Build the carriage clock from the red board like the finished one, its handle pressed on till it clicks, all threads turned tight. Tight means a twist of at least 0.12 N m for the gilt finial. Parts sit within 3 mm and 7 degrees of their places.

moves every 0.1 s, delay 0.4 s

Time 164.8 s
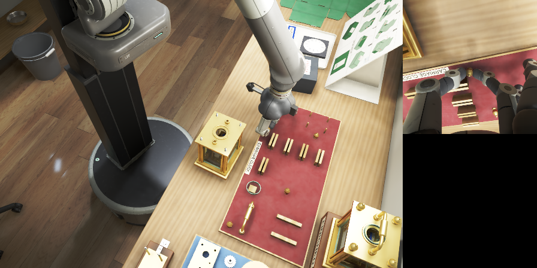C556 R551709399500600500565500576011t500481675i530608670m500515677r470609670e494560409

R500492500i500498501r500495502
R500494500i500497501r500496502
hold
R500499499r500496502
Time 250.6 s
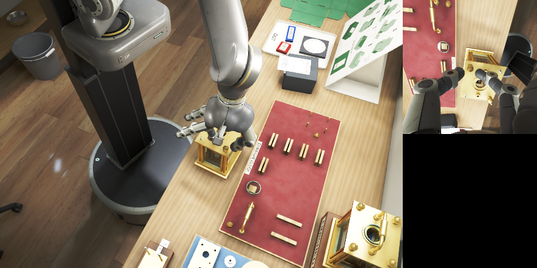C556 R512671361500600500408500539021t500477675i530623659m500521678r470624658e479538429

R495521455500525500500
R508521456499525500500
R517522459499525500500
R522524464499524500500
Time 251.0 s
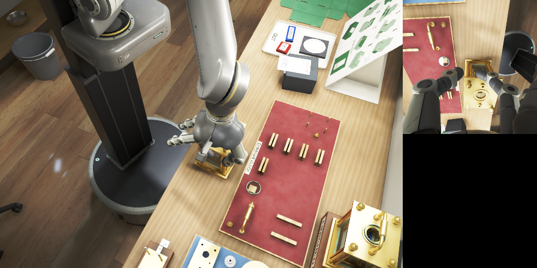C556 R504675346500600501418500558024t500475676i530624657m500523678r470624657e484545418

R521530472499521500500
R516536482499516499500e514534483
R509534491499510499500e508525487
R503525496499505499500
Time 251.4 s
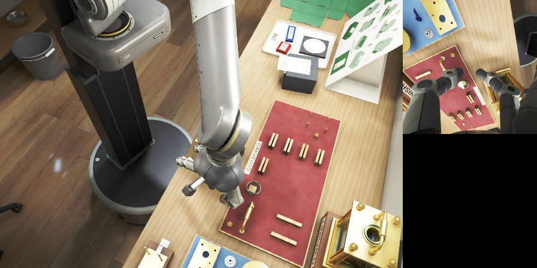C556 R507683329500600501442499582025t500475676i530625657m500523678r470624657e493558409

R502515500
R501506500
hold
hold
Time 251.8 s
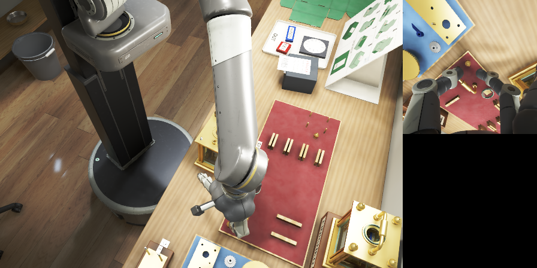C556 R514698320500600501465499594025t500475676i530625657m500523678r470624657e499574401

hold
R501504500
R501508500
R500512500
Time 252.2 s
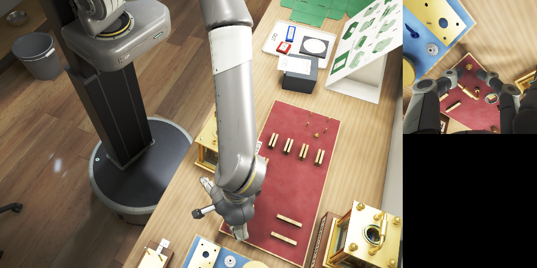C556 R514702320500600501466500594025t500475676i530625657m500523678r470624657e500576400

R500515500
R500514500
R500510500
R499506500
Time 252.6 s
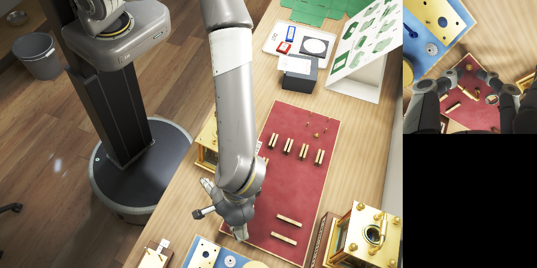C556 R514703320500600500466500594025t500475676i530625657m500523678r470624657e501577399

hold
R500501501
hold
Rt500505500m500495500
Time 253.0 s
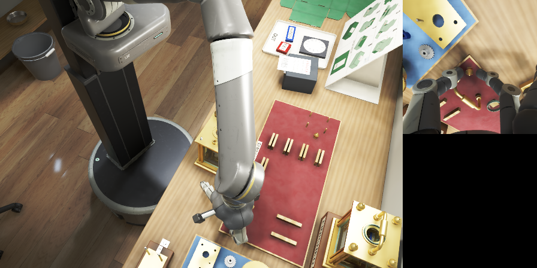C556 R514709320500600501466500594025t500475676i530625657m500523678r470624657e501581398

R500501500
Rt500505500m500495500
Rt500505500m500495500
Rt500505500m500495500
Rt500505500m500495500
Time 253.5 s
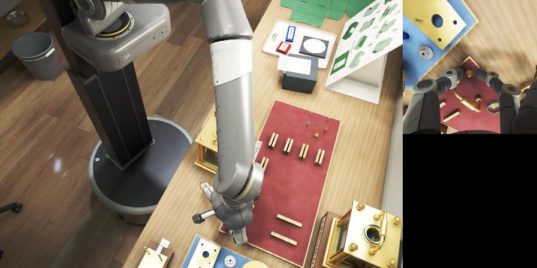C556 R514710320500600500466500594024t500475676i530625657m500522678r470624657e501581398

Rt500502499m500497499
Rt500504498i500496503m500493497r500497503
Rt500507497i500493506m500488495r500493506
Rt500508497i500493506m500488495
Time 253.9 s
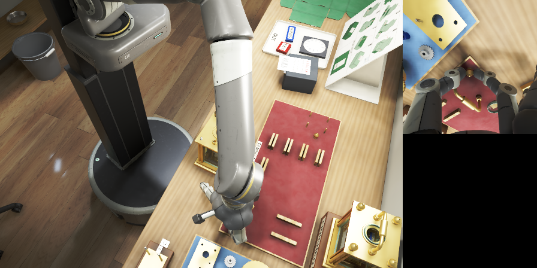C556 R514709320501600500466500594013t500480676i530625657m500517679r470624657e501581398

Rt500509497i500492506r500492506
R500499501i500492506r500492506
R500498501i500492506r500492506
R500496500i500492505r500492505
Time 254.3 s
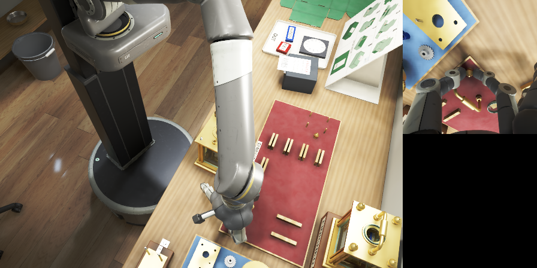C556 R514710320501600500466500594011t500480676i530620660m500515678r470621661e501581398

R500493500i500492505r500492505
R500492500i500492505r500492505
R499492500i500492505r500492505
R500491500i500492504r500493504
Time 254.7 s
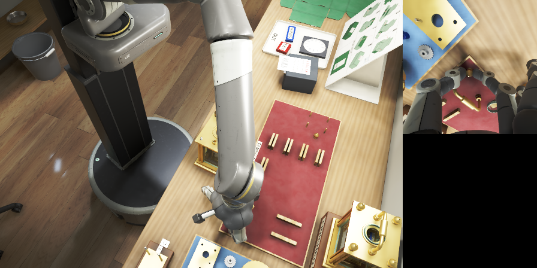C556 R515709320500600500466500594010t500481676i530612667m500515678r470613667e501581398

R500491500
R500492500
R500495500i500497501r500498500
hold
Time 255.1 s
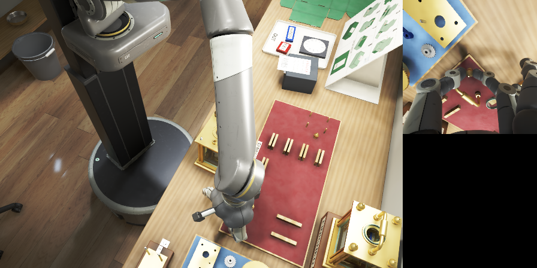C556 R514706320500600500466500594010t500481676i530602673m500515678r470602673e501578399

Rr500498501
Ri500499501r500497501
hold
R499495501500498500500
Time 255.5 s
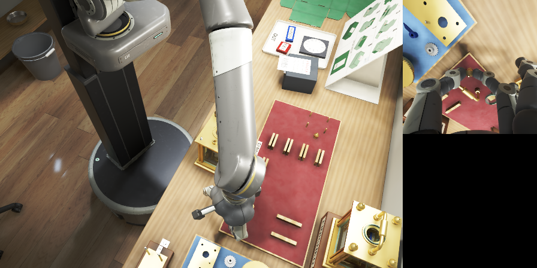C556 R514703320500600500466500594010t500481676i530597675m500515678r470598675e501577400

R499487502500494500500
R498480505500486500500
R497478509500477500500
R496481511500470500500
R496484511500465500500
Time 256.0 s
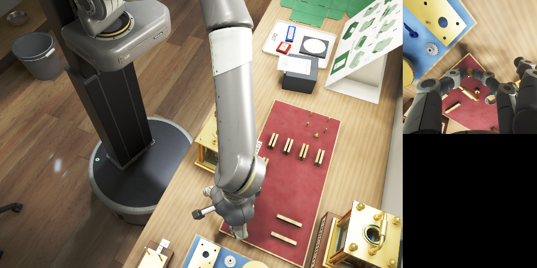C556 R514701320500600500464500593010t500481676i530595676m500515678r470594676e500575400

R496487510500463500500
R496489510500463500500
R496491511500463500500
R496491511500464500500
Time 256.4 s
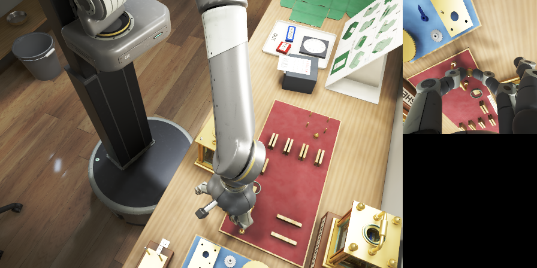C556 R513693324500600500431500573010t500481676i530595676m500515678r470594676e494565403

R496491512501464500500
R496492512501463501500
R496492511500463500500
R495493512500464500500e480485499
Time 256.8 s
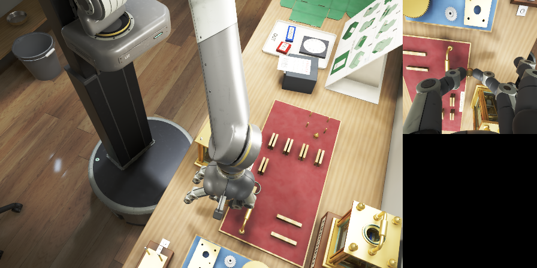C556 R511688329501600500403501523010t500481676i530595676m500515678r470594676e487556403

R495493512500464500500
R495493512501463500500
R496494513501463500500
R496494513500464500500
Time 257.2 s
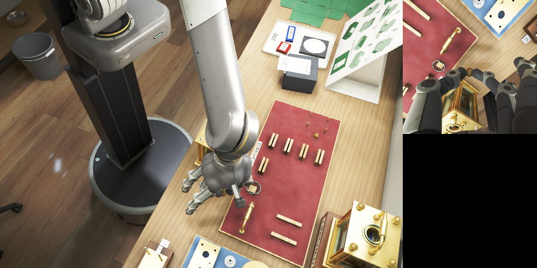C556 R509684334500600500406500466010t500481676i530595677m500515678r470594676e479550403

R495494513500463500500
R495494513501463500500
R495494512501464500500
R495495513500463500500
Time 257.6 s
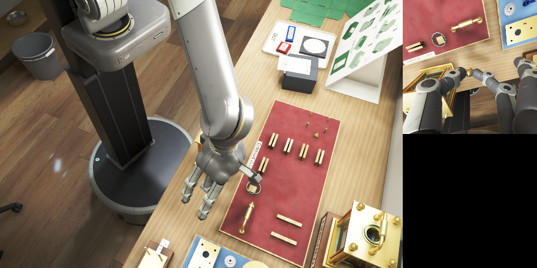C556 R507682340500600500439500421010t500481676i530595677m500515678r470594676e472545404

R495494513500463500500
R495495513500464500500
R495495513501463500500
R495495513501463500500
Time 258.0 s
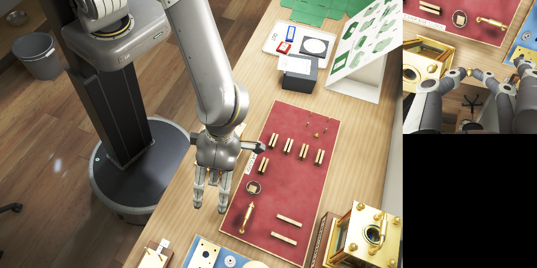C556 R505679345500600501485501401010t500481676i530595677m500515678r470594676e467542404

R495494513500463500500
R495495513500463500500
R496495512500464500500
R495495513500464500500
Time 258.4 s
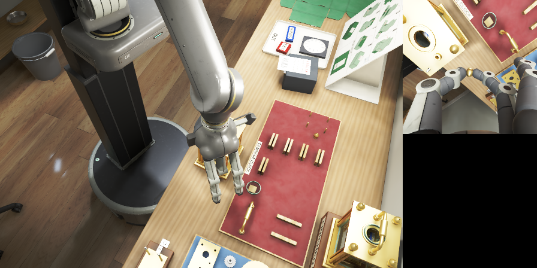C556 R503677351500600500542500409010t500481676i530595677m500515678r470594676e460538406

R494494514500463500500
R493494517501463500500
R493494518501466500500
R493494520500472500500
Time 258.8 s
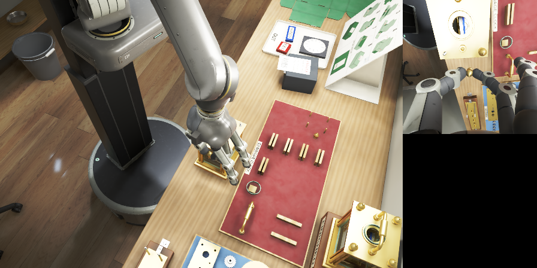C556 R501674357500600500588500453010t500481676i530595677m500515678r470594676e453534408

R493497519500480501500
R494502516500489501500
R497505510501496500500
R499503504501499500500
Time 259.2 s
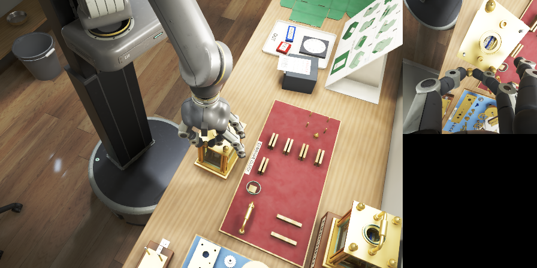C556 R498672365501600500600499505010t500481676i530595677m500515678r470594676e447531413

hold
R500499500500500500500
hold
R499501500
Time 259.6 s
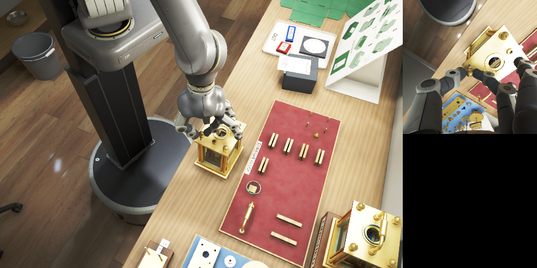C556 R496672370500600500598500520010t500481676i530595677m500515678r470594676e446530414

R499503500499500500500
R500504500
R500504500
R500503500
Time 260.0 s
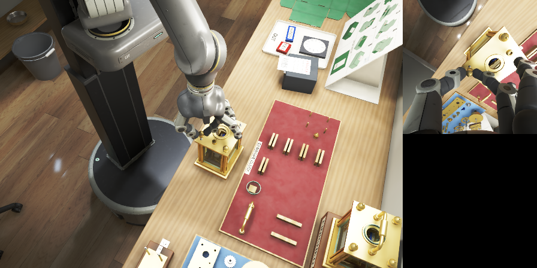C556 R496672371500600501598500521010t500481676i530595677m500515678r470594676e446530414

R500503500
R500502500
hold
hold
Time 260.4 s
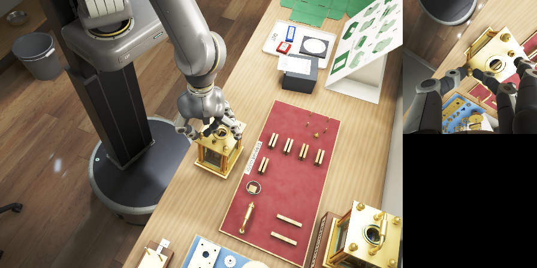C556 R496674371500600500598500521010t500481676i530595677m500515678r470594676e447530414

R500502500t500511496i500501499m500487496r500502499
R500503500t500517493i500503498m500479491r500504499
R500503500t500520491i500502499m500474487r500502499
R500503500i500501500m500472487
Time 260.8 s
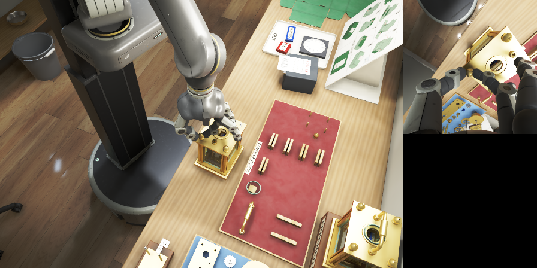C556 R496675371500600500598500521010t500481676i530595677m500515678r470594676e447530413

R500501500i500499501m500471486r500498501
R500500500500504500500i500498501
R500500500501523500500r500498501
R500500500501543500500
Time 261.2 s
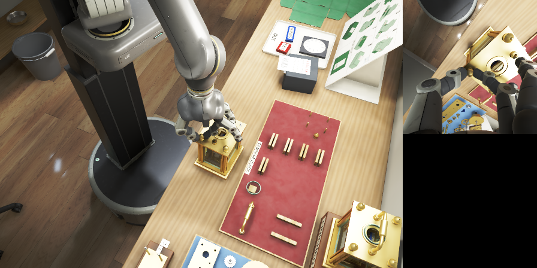C556 R496676371500600500598500521009t500483675i530597675m500515678r470596675e448531412

R500500500500552500500
R500500500499554500500
R500500500500554500500
R500500500500554500500
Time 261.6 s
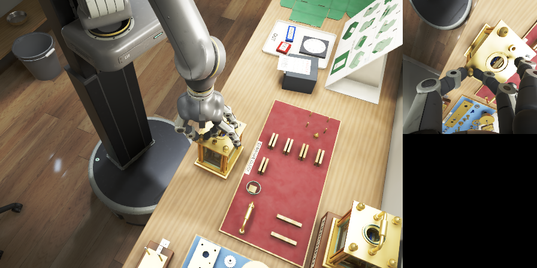C556 R496676371500600501599500486009t500483675i530595676m500515678r470595676e450531413

R500500500500553500500
R500500500500553500500
R500500500500554500500
R500500500500554500500
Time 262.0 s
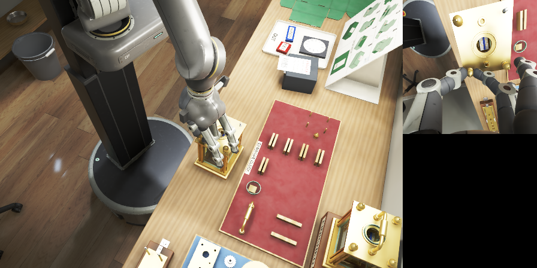C556 R496676371500600500556500417009t500483675i530595676m500515678r470594676e454531417

R499500500499553500500
R499500500499553500500
R500500500500553500500
R499500500500554500500e507501505
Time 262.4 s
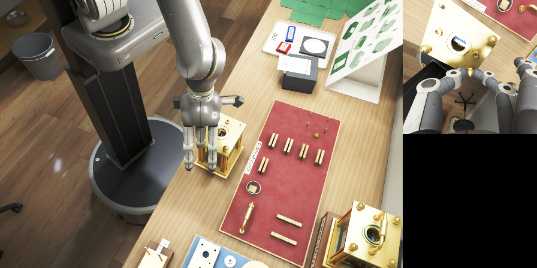C556 R496676371500600501476501403009t500483675i530595676m500515678r470594676e457531420

R499500500500554500500
R500499500500554500500
R500500500500553500500
R500500501500550500500t500513495m500477490
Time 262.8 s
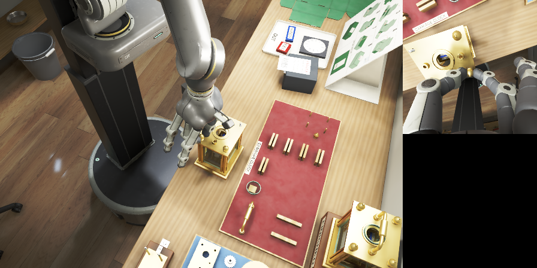C556 R496676370500600500412500452009t500483675i530595676m500515678r470594676e461531423

R500499501500534500500t500505498m500492497
R500500501500515501500t500499500m500501500
R500500501500503501500t500498500m500502500
R500500500500494500500t500497500m500503500
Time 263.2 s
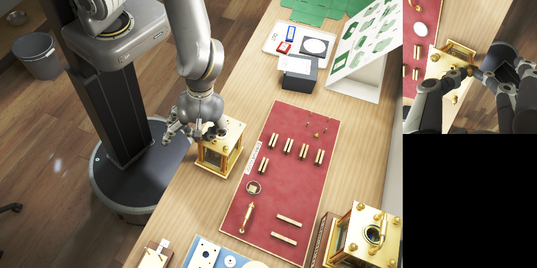C556 R496676370501600500405501531009t500483675i530595676m500515678r470594676e465531427

R499500500500474500500t500496500m500504500
R499500500500455500500
R500500500500448500500
R500500500500447500500i500514492m500502499r500515492
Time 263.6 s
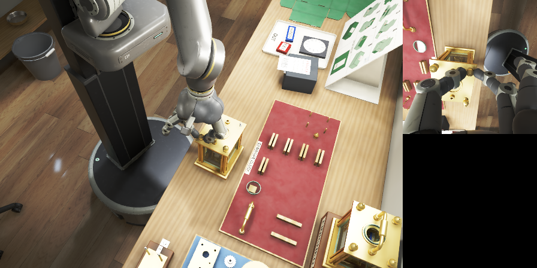C556 R496676371500600500409500542014t500481675i530595676m500518679r470594676e466532428

R500499500500447500500i500517491r500520489
R500499500500447500500t500499500i500520488r500522487
R500500500500447500500i500516489r500517488
R500500500500447500500i500513490r500511491
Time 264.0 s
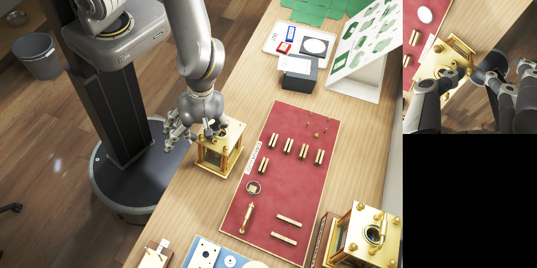C556 R496676371500600500406500467021t500477676i530597675m500521679r470597675e462531424

R500500500501447500500r500507494
R500500500501448500500i500505496
R500500499500448500500r500502498
R500500500500447500500r500501499
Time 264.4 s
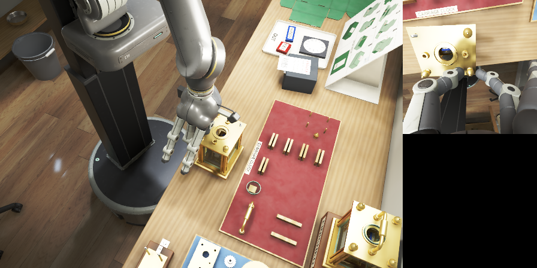C556 R496676371500600500451500413022t500477676i530617663m500522678r470619662e459530422

R499500500500447500500
R499500500500447500500i500501499m500499500
R500500500500447500500
R500500500500448500500
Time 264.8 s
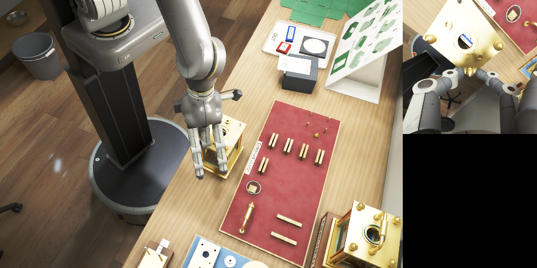C556 R496676371500600500540500408022t500476676i530624658m500522678r470624657e454530418

R500500500500448500500
R500500500501450500500t500503500m500497500e489502490
R500500500501466500500t500504500m500496500
R500500499500484500500t500504500m500496500
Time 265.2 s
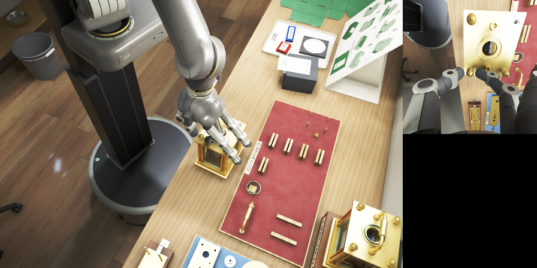C556 R496676371500600500594500467022t500476676i530623658m500521678r470624657e451531415

R500500500500494500500t500504500m500496500
R500500500500499500500t500504500m500496500
Rt500499500m500499500
Rt500506498i500499500m500490496r500497502
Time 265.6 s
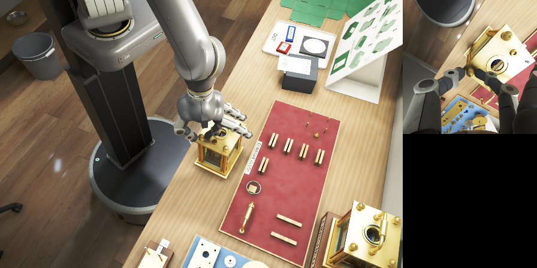C556 R496676370500600500598500520016t500479676i530623658m500518678r470624657e448531412

R500500500500504500500t500512495i500496503m500479491r500493506
R500500500500523500500t500518492i500493506m500472486r500492506
R500499500500542500500i500493505r500492506
R500499500500550500500t500518493i500495504m500473487r500492506
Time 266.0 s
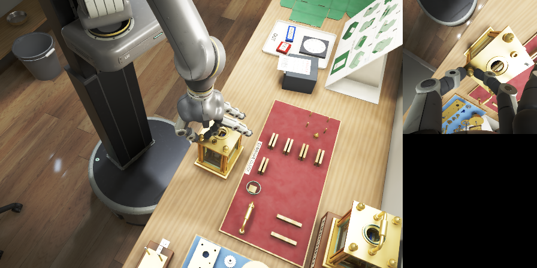C556 R496676370500600500598500521013t500481676i530623659m500517678r470624657e447531412

R500499500500553500500i500495503r500492505
R500499500500553500500i500493504r500492505
R500499500500552500500i500495503r500492505
R500499500500552500500i500493504r500493504
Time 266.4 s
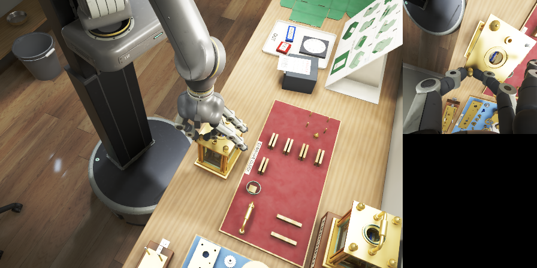C556 R496676371500600500595500467009t500482675i530613667m500515677r470615665e450531414

R500499500500552500500t500517492i500493504r500493504
R500499500500552500500r500493504
R500499500500552500500i500495502r500494503
R500499500500552500500i500496502r500494503
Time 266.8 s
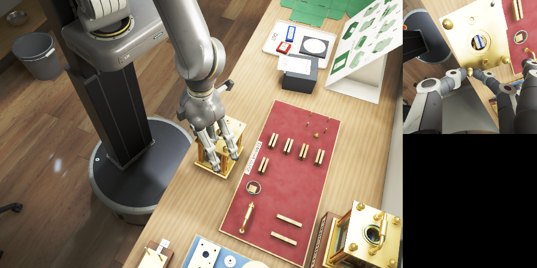C556 R496676371500600500541500409009t500483675i530606671m500515677r470605670e454531417

R500499500500552500500
R500499500500552500500i500496502r500497502
R500499500500552501500
R500499500500552501500
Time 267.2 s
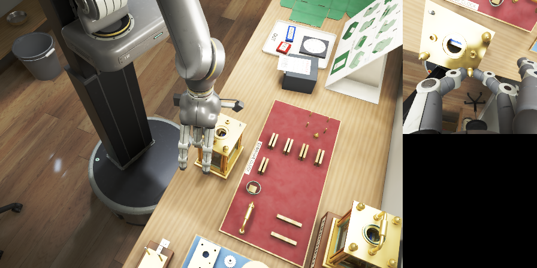C556 R496676370500600500471501404009t500483675i530599674m500515677r470599674e457531420

R500499500500552500500
R499499501500552500500
R499499500500552500500
R500499500500552500500e508501507
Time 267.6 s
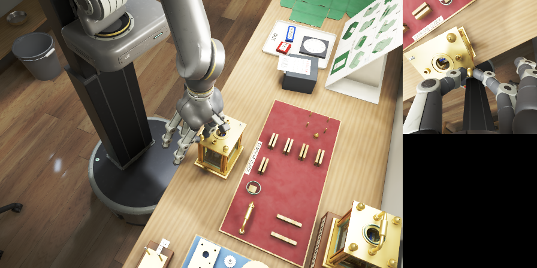C556 R496676370500600501407500464009t500483675i530595676m500515677r470595676e462531424

R500499501500549501500t500513495m500479491
R500499501500532501500t500504498m500493497
R500499501500514500500t500499500m500501500
R500499500500503500500t500498500m500502500
